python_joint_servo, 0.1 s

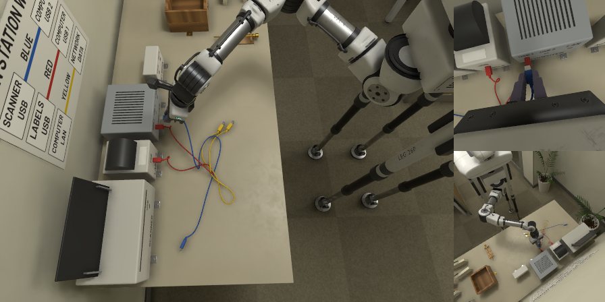R joints 48 107 -96 97 82 -64 55, 874 9 125, 49 -1 -87, 0 -100 1, 15. Torso joints 558. Base. Camera 688 420 890, 0 -35 -94, -100 3 -2
arm.servo_j([0.830, 1.865, -1.676, 1.699, 1.427, -1.116, 0.959])
arm.gripper.move(0.015)
torso.move(0.558)
base.move(0.000, 0.000, 0.000)

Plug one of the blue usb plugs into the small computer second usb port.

arm.servo_j([0.848, 1.843, -1.694, 1.663, 1.417, -1.093, 0.918])
arm.gripper.move(0.008)
